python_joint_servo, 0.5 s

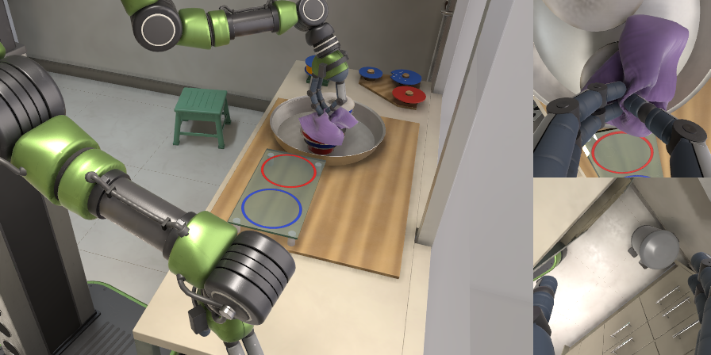R joints -1 41 39 17 -111 26, 646 -184 134, 10 -1 -100, 91 -41 9, 126, tips 0 -75 146, 12 74 147, -12 74 147. L joints 46 10 86 33 -72 123, 465 529 127, 0 0 -100, 99 -12 0, 0, tips 0 10 145, 12 -5 147, -12 -6 147. Torso joints 828. Base. Camera 868 -524 779, -37 70 -62, 87 49 4
right.servo_j([-0.015, 0.717, 0.678, 0.289, -1.930, 0.455])
right.gripper.move(0.126)
right.move_thumb(0.000, -0.075, 0.146)
right.move_index(0.012, 0.074, 0.147)
right.move_middle(-0.012, 0.074, 0.147)
left.servo_j([0.795, 0.168, 1.499, 0.574, -1.249, 2.154])
left.gripper.move(0.000)
left.move_thumb(0.000, 0.010, 0.145)
left.move_index(0.012, -0.005, 0.147)
left.move_middle(-0.012, -0.006, 0.147)
torso.move(0.828)
base.move(0.000, 0.000, 0.000)

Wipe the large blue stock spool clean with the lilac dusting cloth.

left.servo_j([0.850, 0.218, 1.640, 0.493, -1.351, 2.367])
left.move_thumb(0.000, -0.016, 0.130)
left.move_index(0.012, 0.015, 0.135)
left.move_middle(-0.012, 0.016, 0.135)
